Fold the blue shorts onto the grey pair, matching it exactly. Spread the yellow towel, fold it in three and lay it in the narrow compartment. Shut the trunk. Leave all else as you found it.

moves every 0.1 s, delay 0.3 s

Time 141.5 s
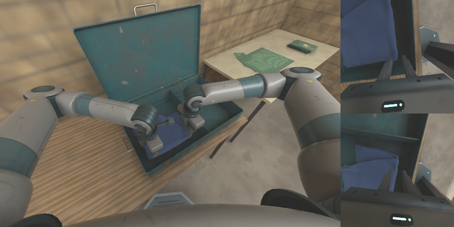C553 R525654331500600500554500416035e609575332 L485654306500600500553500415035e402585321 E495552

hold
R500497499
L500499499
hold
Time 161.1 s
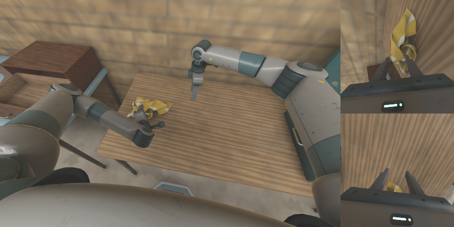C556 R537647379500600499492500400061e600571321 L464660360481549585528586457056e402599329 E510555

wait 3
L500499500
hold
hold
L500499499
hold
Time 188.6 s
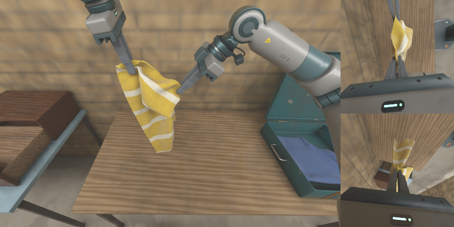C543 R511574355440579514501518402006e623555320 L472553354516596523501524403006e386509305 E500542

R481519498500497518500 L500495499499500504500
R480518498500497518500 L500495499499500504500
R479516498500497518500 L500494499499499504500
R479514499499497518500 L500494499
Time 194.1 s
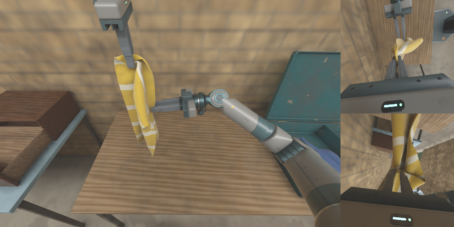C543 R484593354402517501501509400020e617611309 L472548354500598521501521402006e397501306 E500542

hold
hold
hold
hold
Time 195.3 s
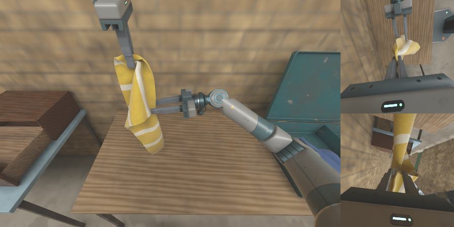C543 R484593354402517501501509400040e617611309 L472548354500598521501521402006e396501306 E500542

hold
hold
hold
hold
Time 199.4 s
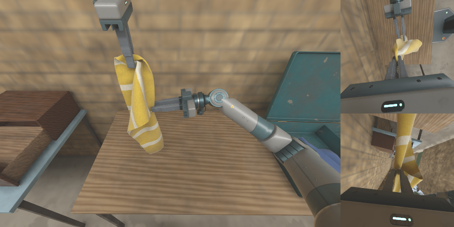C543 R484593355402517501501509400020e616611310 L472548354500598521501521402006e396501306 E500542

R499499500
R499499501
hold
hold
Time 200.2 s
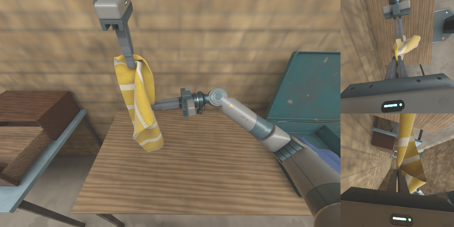C543 R484593356402517501501509400005e616611310 L472548354500598521501521402006e397501306 E500542

hold
hold
hold
hold
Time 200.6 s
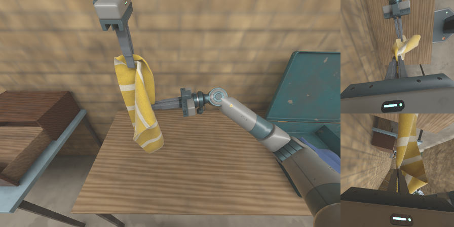C543 R484593356402517501501509400005e615611310 L472548354500598521501521402006e396501306 E500542

hold
hold
hold
hold
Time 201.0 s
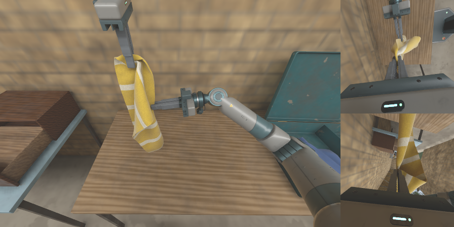C543 R484593356402517501501509400005e615611310 L472548354500598521501521402006e396501306 E500542

hold
hold
hold
hold
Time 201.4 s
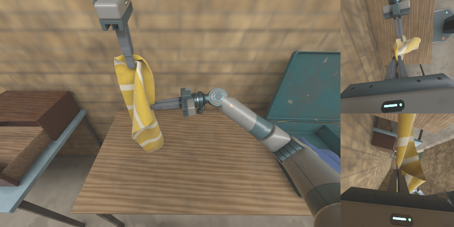C543 R484593356402517501501509400005e615611310 L472548354500598521501521402006e396501306 E500542

hold
hold
hold
R503498498501500498500
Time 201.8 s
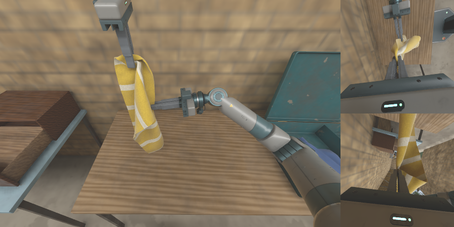C543 R484593356402517501501509400005e615611310 L472548354500598521501521402006e396501306 E500542

R507498497501501496500
R512496497501501494500 L500499499500500499500
R515495496502501493500 L500500498
R517494496502501492500 L500500498500501498500
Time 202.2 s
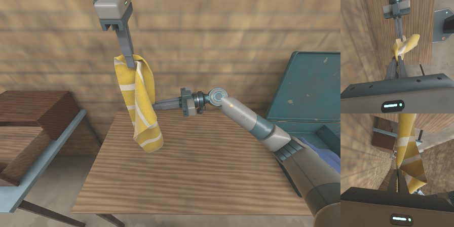C543 R485592356402519501501509400005e617609310 L472548354500598521501521402006e397501306 E500542

R519493495502501491500 L499500498500501498500
R521491496503501489500 L499500499500501497500
R522489496503501488500e517466504
R524488496504501487500 L500501499500500497500
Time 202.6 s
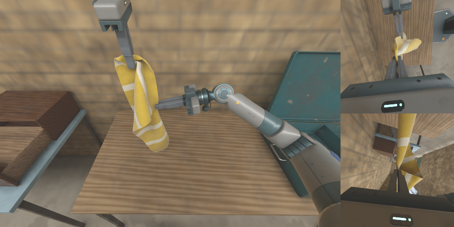C543 R489591355403526503500511401005e620605310 L472548354501598521501521402006e396501306 E500542

R524487496503501486500 L500501498500501497500
R525485497503501486500 L500501498500501496500
R524483498503502485500 L499501498
R524481498502502484500 L499501499499501496500
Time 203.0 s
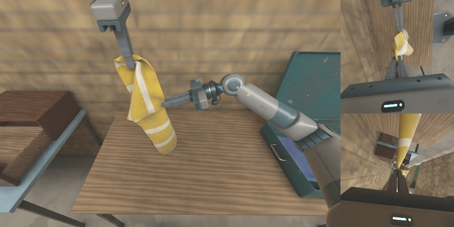C543 R497588355408539506500514401005e627594311 L472548354504598521501521402006e394502306 E500542

R524479498502503483500 L499501499499501496500
R525477499501503482500 L499501499500501496500
R525475499501503482500 L499501498500501496500
R523473499500503482500 L500501498500501496500
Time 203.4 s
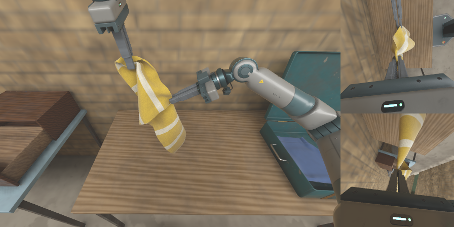C543 R506582354418556509501517401005e631578313 L472549354509597521501521402006e391505306 E500542

R521471498500503482500 L500501498500500496500
R517470499500503482500 L499501499500500496500
R514470499500503482500 L499501499500501497500
R510470499500502483500 L499501499500501497500
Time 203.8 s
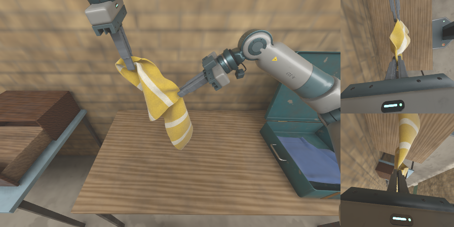C543 R513575354429570512500517402005e631567315 L472550354513597521500521402006e389507306 E500542

R508470499501503483500 L500501498500501497500
R506469498501503484500 L500500498500501496500
R506470498501503485500 L500500498
R505470498500502486500 L499500498500501497500
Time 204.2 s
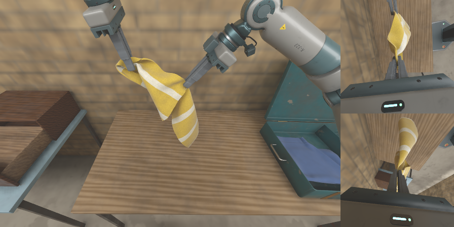C543 R518565354445582514501517401005e626551318 L472550354517596520501521402006e387508305 E500542

R505472499500502486500 L499501499500500497500
R505474499501502487500 L500501499500500497500
R504475499501502488500
R503477498501502490500e482468498 L500500498500501498500
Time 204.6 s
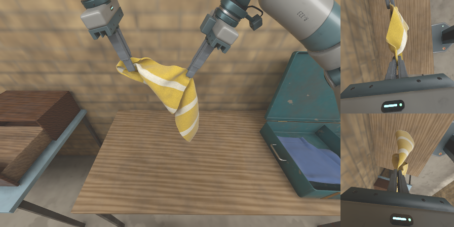C543 R520555354460590515501517401005e618537321 L472551354521596520500521402006e385510305 E500542

R503479498501502491500e485469496 Le498501499
R503482498501502493500e489471494 L500500498500500498500
R503485498501501494500e491477494 L500499498500500499500
Re494485496 L500500499
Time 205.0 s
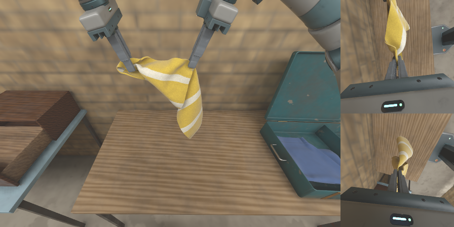C543 R521547354473595516501517401005e611526322 L472551354524595520501521402006e383512304 E500542

R502494499500500498500
hold
hold
hold
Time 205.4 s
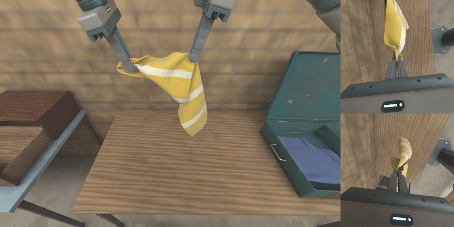C543 R522543354479596517501518402005e608517320 L472551354526594520501521402006e382512304 E500542

hold
hold
hold
hold
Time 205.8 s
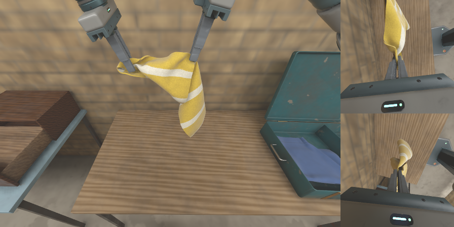C543 R522543354479596517501517401005e607516319 L472551354526594520501521402006e382512304 E500542

hold
hold
hold
hold
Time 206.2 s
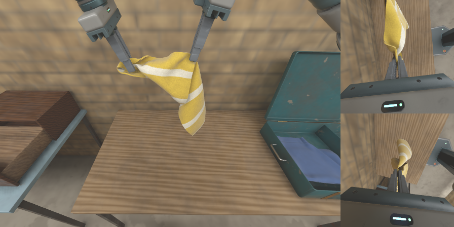C543 R522543354479596517501517402005e607516319 L472551354526594520501521402006e382512304 E500542

R501499499
R500503499501500503500 L500498498
R499507499501499506500 L500497498500500501500
R498511499500498510500 L500495498500500502500
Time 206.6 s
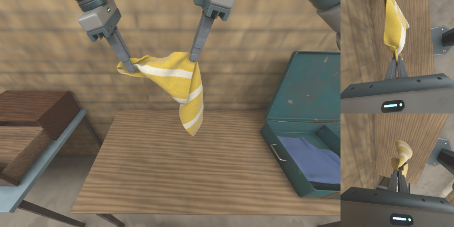C543 R522543354479596517501517402005e607516319 L472551354526594520501521402006e382512304 E500542

R496515498500497513500 L501494499500499503500
R494518499500497515500 L501493499500499504500
R492520499500497517500 L500492499500499504500
R489522499500497519500 L500491498500499504500
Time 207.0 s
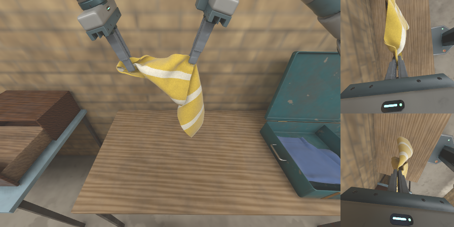C543 R521545354473595517501518402005e610520319 L472550354525595520500521402006e383512304 E500542

R486523499500496521500 L500490498500499504500
R484525498500496522500 L500490498500499505500
R484525498500496523500 L501489498500499505500
R482525498500496523500 L501489498500499505500
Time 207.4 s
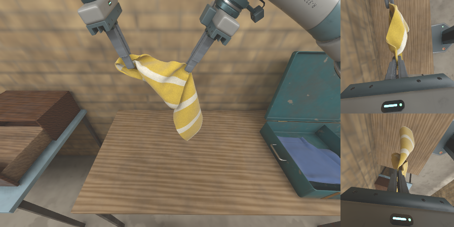C543 R518552355454588515501518402005e618531319 L472548354521596520501521402006e385509304 E500542

R481524499500495524500 L501488498500499505500
R478524499500495523500 L500488498500499505500
R476523499500496522500 L499488499500499505500
R474521498500497521500e504551494 L499488499500499505500
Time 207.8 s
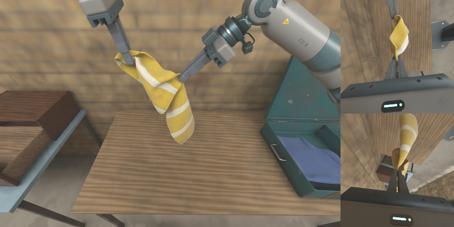C543 R511562354430571512501518402005e627553317 L472544354514597521501521402006e389505305 E500542

R474519498500497520500e500547495 L499488498500499505500
R474517498501497518500 L500489498500499505500
R476515498501497516500 L500490498500499505500
R478513499501498514500 L500490499500499504500
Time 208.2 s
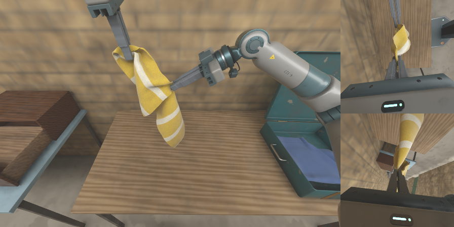C543 R503570354415552508501517402004e630570315 L472541354508598520501521402006e393501305 E500542

R482511499500498511521 L499491499500499504500
R488507499500499507500 L499492498500499503500e509491499
R494503498500499504534 L499493498500499503500
L499493498
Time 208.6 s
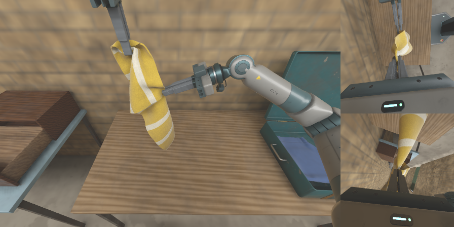C543 R496574354408538506501518402004e628580314 L472538354504598520501520402006e396499305 E500542

L500494498501500502500
R503500499500500501500
R507502499500500502500
R515507499500500503500
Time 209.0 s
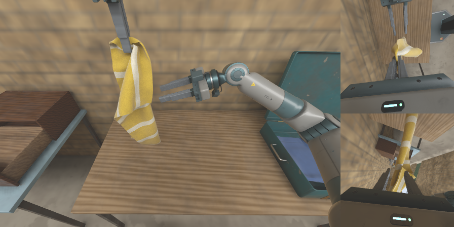C543 R494576354406533505501518402051e627586314 L472536354500598520501520402006e399496304 E500542

R523511499500499504500
R528517499500499505500
R530520499500499505500
R525523499499499504500
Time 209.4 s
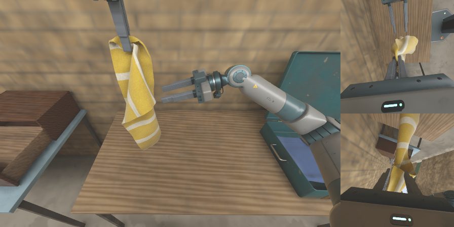C543 R497577354405531505500518402051e629587312 L472535354500598521501521402006e400495304 E500542

R518524499498499504500
R512527499497499503500
R509529499497500502500
R509531499496500502500
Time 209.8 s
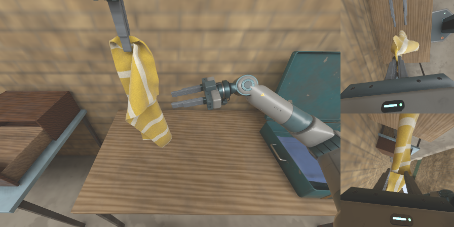C543 R506584355404526504501517401051e634595304 L472535354500598521501521402006e399495304 E500542

R509533498496500502500
R508535498496500502500
R507536499496500501500
R506538499496500501500
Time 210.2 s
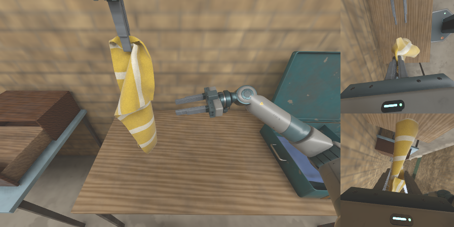C543 R510594355403523503500513401051e636602299 L472535354500598521501521402006e400495304 E500542

R505539499496500502500
R504540499497500502500
R504539499497500502500
R503538499497500501500
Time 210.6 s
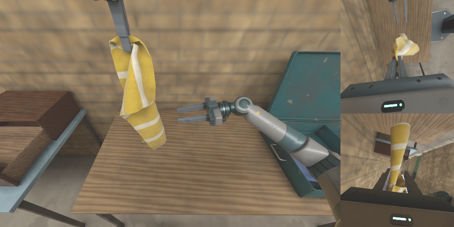C543 R513607355402521502500509400051e636609294 L472535354500598521501521402006e399495304 E500542

R502538499497500501500
R501537499497499501500e492516494
R501536499497499501500
R500533499497500501500
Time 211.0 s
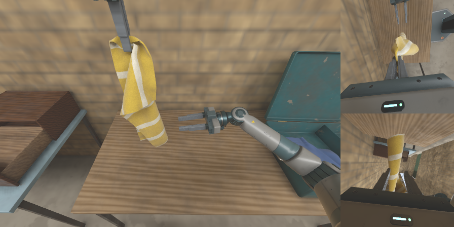C543 R514622355402519501500504400051e633618288 L472535354500598521501521402006e399495304 E500542

R500529499
R500520498
hold
R499502499500500500500
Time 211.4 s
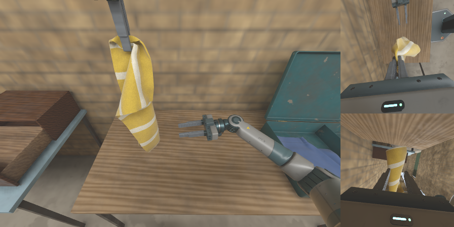C543 R514632355402517499501501400051e631622287 L472535354500598521501521402006e400495304 E500542

hold
R499499499
hold
hold
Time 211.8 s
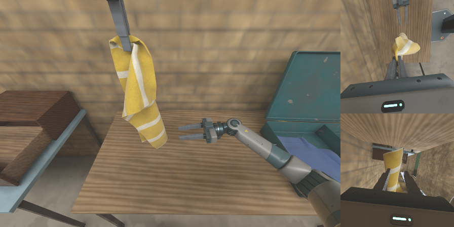C543 R515636355401517499501501400051e630625285 L472535354500598521501521402006e400495304 E500542

hold
R499499499 L498499498
hold
hold
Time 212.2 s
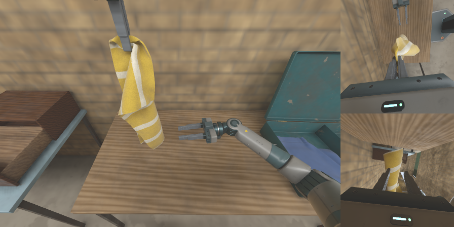C543 R515636355401517499501500400051e630625285 L472535354500598521501521402006e400495304 E500542

L499499498
hold
hold
hold
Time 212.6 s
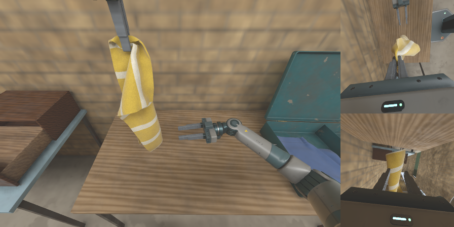C543 R514636355401517499501500400051e630625285 L472535354500598521501521402006e399495304 E500542

hold
hold
hold
hold
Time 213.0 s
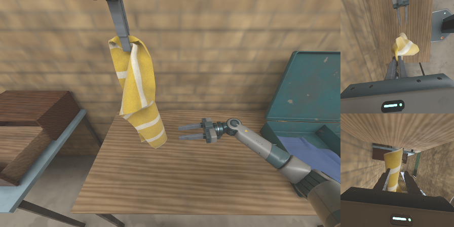C543 R514636355401517499501500400051e630625285 L472535354500598521501521402006e399495304 E500542

hold
hold
hold
hold
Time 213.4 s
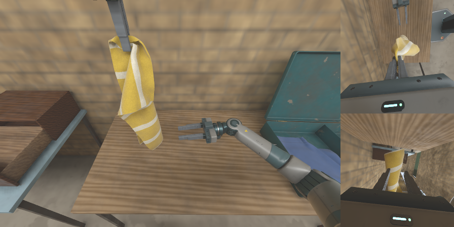C543 R514636355401517499501500400051e630625285 L472535354500598521501521402006e399495304 E500542

hold
hold
hold
hold
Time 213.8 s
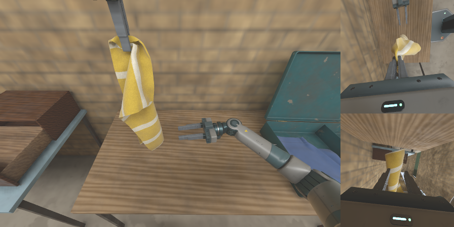C543 R514636355401517499501500400051e630625285 L472535354500598521501521402006e399495304 E500542

hold
hold
hold
hold
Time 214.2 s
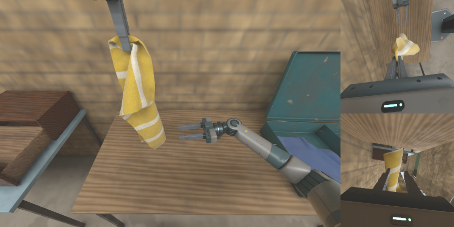C543 R514636355401517499501500400051e630625285 L472535354500598521501521402006e399495304 E500542

hold
hold
hold
hold
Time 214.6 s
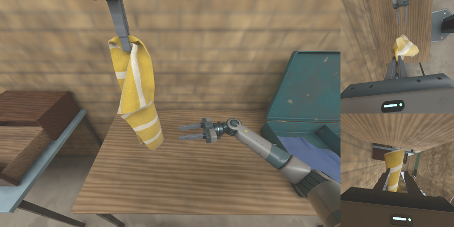C543 R514636355401517499501500400051e630625285 L472535354500598521501521402006e399495304 E500542

hold
hold
hold
hold
